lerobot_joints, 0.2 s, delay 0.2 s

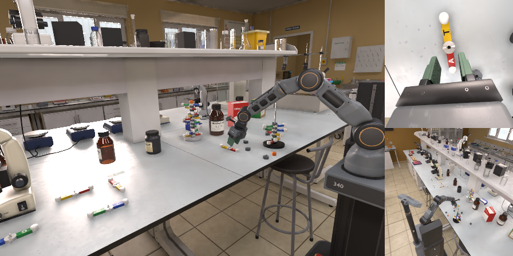R joints 72 41 86 -14 30 28, 223 -575 955, 1 -42 -91, -100 -2 0, 40. Torso joints 521. Base. Camera 1141 218 1369, -60 -76 -26, -78 63 -5
{"j1.pos": 71.9, "j2.pos": 40.6, "j3.pos": 86.4, "j4.pos": -14.2, "j5.pos": 30.0, "j6.pos": 27.5, "grip.pos": 42, "t1.pos": 521.0, "forward.pos": 0.0, "left.pos": 0.0, "turn_left.pos": 0.0}

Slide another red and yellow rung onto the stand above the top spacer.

{"j1.pos": 72.0, "j2.pos": 41.7, "j3.pos": 86.6, "j4.pos": -14.7, "j5.pos": 28.7, "j6.pos": 28.3, "grip.pos": 42, "t1.pos": 521.0, "forward.pos": -0.2, "left.pos": 0.0, "turn_left.pos": 0.0}
